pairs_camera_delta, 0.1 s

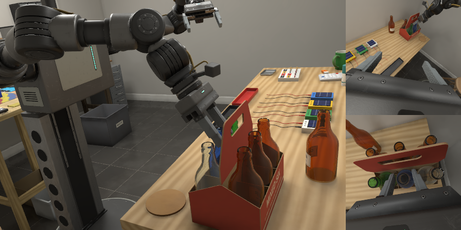R 112 46 647, 59 81 4, -45 37 -81, 45. L 119 -338 1098, 17 80 -57, -98 17 -5, 110. Camera 446, -13 -93 -35

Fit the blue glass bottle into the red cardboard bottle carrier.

R: position x=-26 y=-35 z=-2 rotation rx=+0.0 ry=+0.0 rz=+0.1 | L: position x=-1 y=+0 z=+0 rotation rx=+0.0 ry=+0.0 rz=-0.1
